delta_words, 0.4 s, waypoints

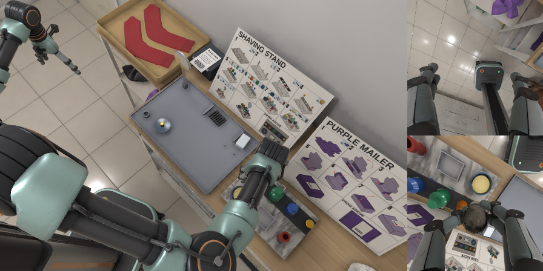R 158 875 241, -2 100 0, -97 -2 25, 16, tips 0 -18 145, 12 16 146, -12 15 146. L -545 844 677, 0 100 0, 93 0 -37, 126, tips 0 75 145, 12 -74 147, -12 -74 147. Base. Camera 1032, 0 91 41, 100 0 0

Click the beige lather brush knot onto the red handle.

R near 1 tipaway 0 close 15t500525488i500480492m500482492 L left 1 up 1 near 2 tipaway 0 B520488434
